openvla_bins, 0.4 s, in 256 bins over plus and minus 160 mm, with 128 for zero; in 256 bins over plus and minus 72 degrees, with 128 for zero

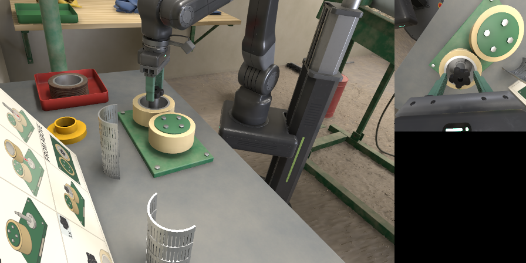R -119 -114 820, -11 82 56, -21 53 -82, 63. Camera 494, 11 -82 -56

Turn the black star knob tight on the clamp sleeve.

128 128 128 138 58 81 146
